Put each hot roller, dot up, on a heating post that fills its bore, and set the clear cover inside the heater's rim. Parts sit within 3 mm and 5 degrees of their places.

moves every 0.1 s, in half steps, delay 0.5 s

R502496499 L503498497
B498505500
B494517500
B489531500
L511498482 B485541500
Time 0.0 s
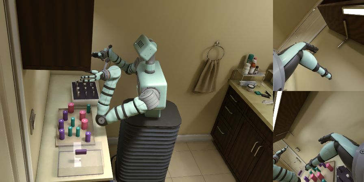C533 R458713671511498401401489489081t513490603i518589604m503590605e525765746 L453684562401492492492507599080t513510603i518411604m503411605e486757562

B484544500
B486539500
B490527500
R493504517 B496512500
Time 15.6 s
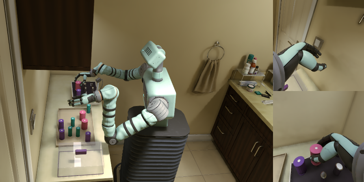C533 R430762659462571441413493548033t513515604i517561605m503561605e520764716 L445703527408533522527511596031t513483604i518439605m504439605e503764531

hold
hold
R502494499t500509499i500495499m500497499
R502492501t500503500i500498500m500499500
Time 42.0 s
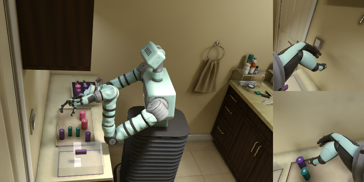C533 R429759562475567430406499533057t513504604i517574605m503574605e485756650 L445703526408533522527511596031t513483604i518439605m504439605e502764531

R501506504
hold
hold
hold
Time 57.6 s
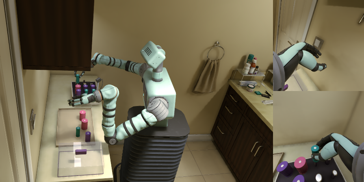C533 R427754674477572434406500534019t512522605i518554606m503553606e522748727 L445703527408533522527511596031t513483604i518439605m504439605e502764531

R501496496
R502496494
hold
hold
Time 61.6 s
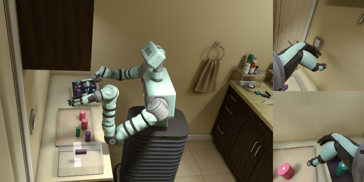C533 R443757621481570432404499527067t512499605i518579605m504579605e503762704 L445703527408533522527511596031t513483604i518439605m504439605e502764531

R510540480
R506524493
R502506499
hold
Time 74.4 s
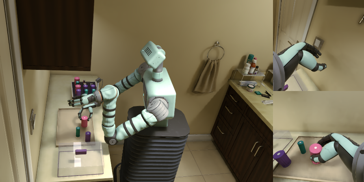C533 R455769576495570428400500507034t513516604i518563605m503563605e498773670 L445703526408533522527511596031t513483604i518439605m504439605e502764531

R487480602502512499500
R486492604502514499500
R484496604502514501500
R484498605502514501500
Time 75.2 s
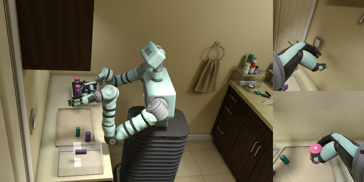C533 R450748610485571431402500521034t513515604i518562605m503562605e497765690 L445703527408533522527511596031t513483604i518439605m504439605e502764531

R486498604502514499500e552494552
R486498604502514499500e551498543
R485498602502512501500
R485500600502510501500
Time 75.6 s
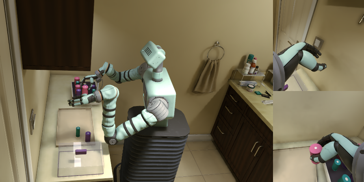C533 R447748630479571433405500530034t513515604i518562605m503562605e504764703 L445703527408533522527511596031t513483604i518439605m504439605e502764531

R485504593502510501500
R488508584500508500500e536506512
R493516558
R497522532502502501500
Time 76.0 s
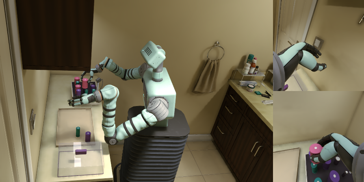C533 R443749657472572436408500540034t513515604i518562605m503562605e519762717 L445703527408533522527511596031t513483604i518439605m504439605e502764531

R499516512
hold
hold
hold
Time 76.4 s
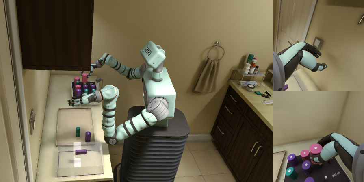C533 R440751675469572438410500544034t513515604i518562605m503562605e528763721 L445703527408533522527511596031t513483604i518439605m504439605e503764531

hold
hold
R503496497
hold
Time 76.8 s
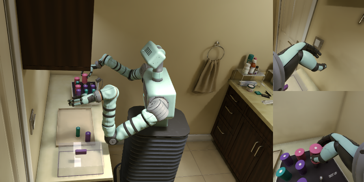C533 R439754677469572438411500545034t513515604i518562605m503562605e530764721 L445703527408533522527511596031t513483604i518439605m504439605e503764531

R503494497t502511498i499493499
hold
hold
hold
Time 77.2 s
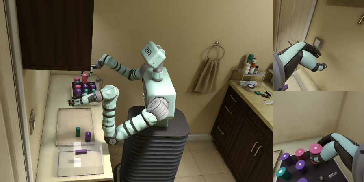C533 R440754677469572439411500545034t513515604i518562605m503562605e530764721 L445703527408533522527511596031t513483604i518439605m504439605e503764531

R504506499
R505514497499502502500
R505516497
R504518499
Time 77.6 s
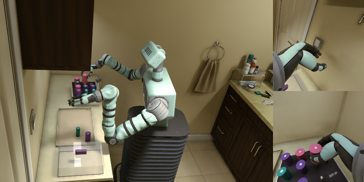C533 R440753676469573439411500545034t514515604i517563605m503562605e530764721 L445703527408533522527511596031t513483604i518439605m504439605e503764531

R502522499
R502528499
R502532499
R502534499e513528481
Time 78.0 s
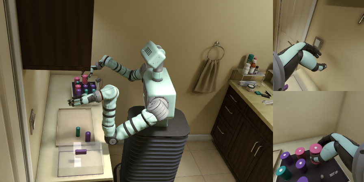C533 R440756676468572439411499546034t514516604i517563605m503562605e531766720 L445703527408533522527511596031t513483604i518439605m504439605e503764531

R502530499
R502522499t500511498
R502510499
hold
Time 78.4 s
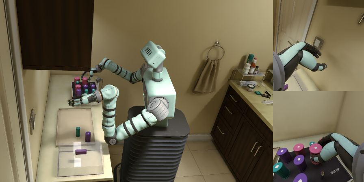C533 R440763676468572439411499546034t514516604i517563605m503562605e534770717 L445703527408533522527511596031t513483604i518439605m504439605e503764531

hold
R501496498t500505500i500496500m500498500
R501494498t501500500i500499500m500499500
R502492499t500499500i500501500m500501500
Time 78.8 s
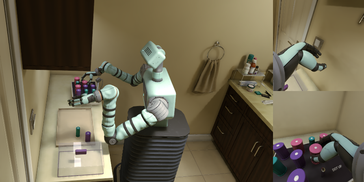C533 R440769676468572439411499546034t514516604i517563605m503562605e536774715 L445703527408533522527511596031t513483604i518439605m504439605e502764531

R502486499t500499500i500502500m500502500
R502466499t500498500i500503500m500503500
R503446490t500498500i500503500m500503500
R506448456499496502500t500494500i500506500m500507500
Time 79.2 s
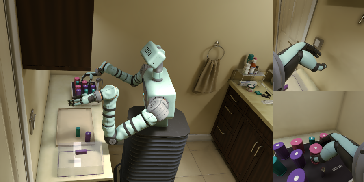C533 R440769676468572439411499546036t513514605i517563605m503562605e536774715 L445703527408533522527511596031t513483604i518439605m504439605e502764531

R509460422499492502500
R510474401498492499500e447500473
R510486395498490499500e445508460
R510492393498488499500e448512455
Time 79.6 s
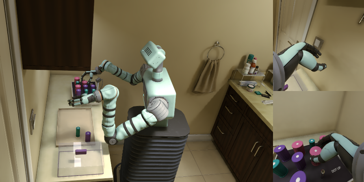C533 R440764676468572439411499546040t513513604i517565605m503565605e535772716 L445703527408533522527511596031t513483604i518439605m504439605e502764531

R510494393498486501500
R510494393498486501500t499500500
R512496394498486499500
R512498395498484499500i501501500
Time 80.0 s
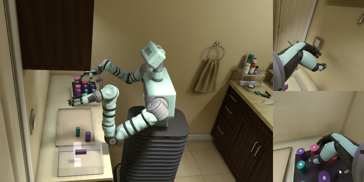C533 R441757658471572437409499541050t513508604i517570605m503571605e525769715 L445703527408533522527511596031t513483604i518439605m504439605e502764531

R510498395498484501500
R510496395498484501500
R510496395496484499500
R510496395496486499500
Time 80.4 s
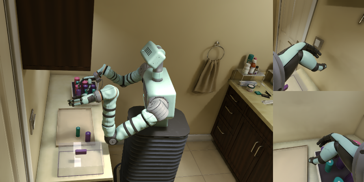C533 R443757631478571433405500531051t513507604i517570605m503571605e511772700 L445703527408533522527511596031t513483604i518439605m504439605e503764531

R510496395498486501500
R510498395498486501500
R510500395498486501500
R510506395498488501500
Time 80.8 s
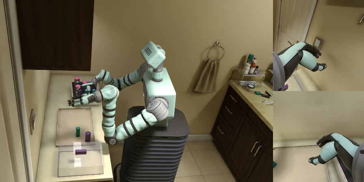C533 R445757607486570430402500519051t512507604i518571605m503571605e502773686 L445703527408533522527511596031t513483604i518439605m504439605e503764531

R511514399496490499500e488490437
R510528409496490499500e482480460
R506540425498492501500e479476480
R504546454e485482496
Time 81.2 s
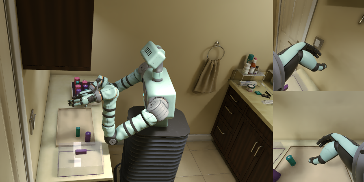C533 R447757583493569428400500509051t512507604i518571605m503571605e496772669 L445703526408533522527511596031t513483604i518439605m504439605e502764531

R503542480498498499500
R501524496
hold
R501500502
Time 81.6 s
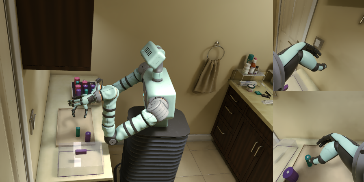C533 R449762564499568427400500502051t512507604i518571605m503571605e494769659 L445703526408533522527511596031t513483604i518439605m504439605e502764531

hold
R500500500t500503500i500497500m500497500
R498518491t500508500i500492500m500491500
R498536483t500512500i500488500m500488500
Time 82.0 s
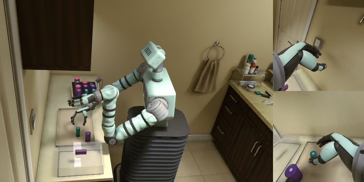C533 R449770560500567426400500500051t512507604i518571605m503571605e493768659 L445703526408533522527511596031t513483604i518439605m504439605e502764531

R501536488t500511500i500488500m500488500
R502526494t500511500i500488500m500488500
R502514501t500509500i500494500m500494500
R501502502t500503500i500495500m500495500
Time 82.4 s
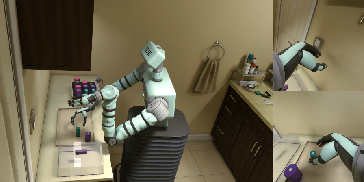C533 R449771559500567426400500500049t512509605i518570605m503570605e493768659 L445703526408533522527511596031t513483604i518439605m504439605e502764531

Ri499497499m500499499
Rt500506498i499495498m500498499
R502498501t501508498
R502494501t501509498i500494499m500497500e493492502
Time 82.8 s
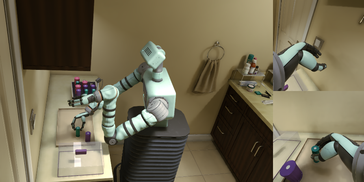C533 R448778556500567426400500500021t513521605i518555606m503555606e495770657 L445703526408533522527511596031t513483604i518439605m504439605e502764531

R502476501m501496499e482478504
R503452503t500508498e477474500
R503426505e476470496
R503410511500502500500e475466493
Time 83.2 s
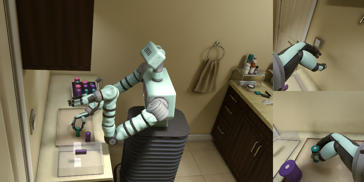C533 R448778557500567426400500500020t513521605i518554605m503554605e495770657 L445703526408533522527511596031t513483604i518439605m504439605e502764531

R504406530502506501500e476470504
R504414553502508501500e481478518
R504434576500512500500e490490537
R506456593500514500500e500500554
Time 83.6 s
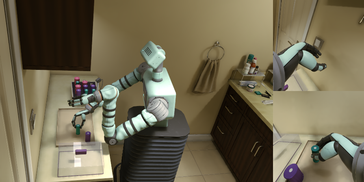C533 R448772557500567426400500501019t513522605i518554606m504553606e492767657 L445703526408533522527511596031t513483604i518439605m504439605e502764531

R506478601502514499500e509508565
R505492605502516499500e517512569
R507496605502518499500e520514570
R507498605502520499500e524512571
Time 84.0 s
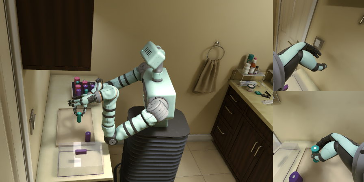C533 R449753565496568427400500506019t512522604i518554606m504553606e487761659 L445703526408533522527511596031t513483604i518439605m504439605e502764531

R505498603502520499500
R505500605502520499500
R507500605502520499500
R507498603504520499500
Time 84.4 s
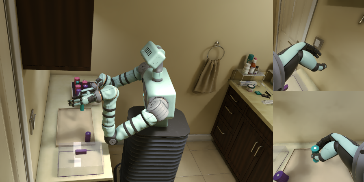C533 R450749588487568428402500517019t512522604i518554606m504553606e489763672 L445703526408533522527511596031t513483604i518439605m504439605e503764531

R505498603504520499500
R505500605502522499500
R507500603502520499500
R507498603502518499500
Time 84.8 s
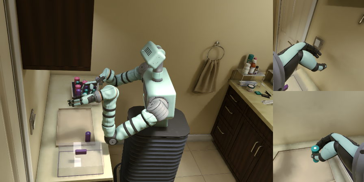C533 R451749614476569432406500534019t512522604i518554606m504553606e498765692 L445703526408533522527511596031t513483604i518439605m504439605e503764531

R505498603502518499500
R505498603502518499500
R505500605502518499500
R505502603502516499500e576486548
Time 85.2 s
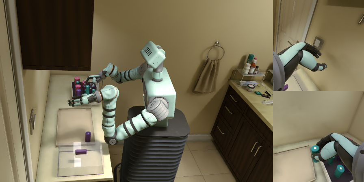C533 R451749634467570437411500546019t512522604i518554606m504553606e506764704 L445703527408533522527511596031t513483604i518439605m504439605e503764531

R505504597502512501500
R504510584502508501500
R503518557502506501500
R502524532
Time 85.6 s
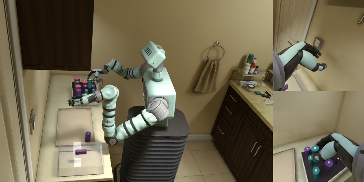C533 R452749660460572443419500558019t512522604i518554606m504553606e524761721 L445703527408533522527511596031t513483604i518439605m504439605e503764531

R503514513
R503502503
hold
Rt502508498m499497499
